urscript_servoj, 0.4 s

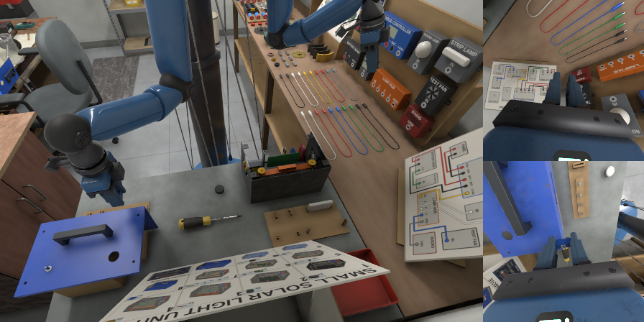R joints 74 0 110 -1 -111 -128, 176 -552 200, -1 0 -100, -81 59 1, 28. L joints 10 -1 131 0 -108 0, 455 282 317, 37 7 -93, -17 99 0, 16. Torso joints 845. Base. Camera 639 -573 726, -44 47 -76, 74 67 -1
servoj([1.2863, 0.0063, 1.9238, -0.0101, -1.9300, -2.2310]) # right
rq_move(179) # right
servoj([0.1735, -0.0162, 2.2949, -0.0015, -1.8914, -0.0011]) # left
rq_move(213) # left
set_torso([0.845])
set_base([0.000, 0.000, 0.0000])

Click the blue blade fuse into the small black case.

servoj([0.9679, -0.1016, 2.0237, -0.0008, -1.9251, -1.9088]) # right
rq_move(255) # right
servoj([0.1743, -0.0165, 2.2954, -0.0002, -1.8916, -0.0014]) # left
set_base([0.000, 0.000, -0.0001])
